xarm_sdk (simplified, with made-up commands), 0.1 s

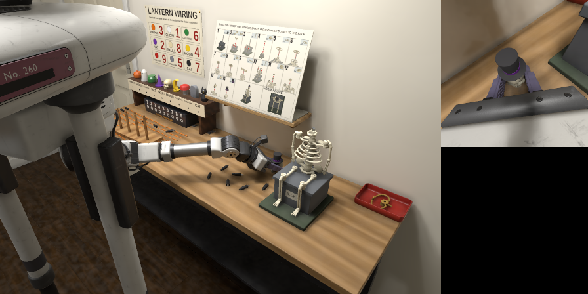R 780 -342 825, 52 -66 -54, -78 -62 0, 38. Base. Camera -223 -500 1482, 81 31 -50, 35 -94 -2
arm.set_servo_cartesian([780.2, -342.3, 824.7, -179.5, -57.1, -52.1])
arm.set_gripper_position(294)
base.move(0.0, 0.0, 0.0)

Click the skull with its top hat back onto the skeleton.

arm.set_servo_cartesian([778.2, -341.1, 844.3, -179.5, -57.2, -52.1])
arm.set_gripper_position(229)
base.move(0.0, -0.1, 0.0)
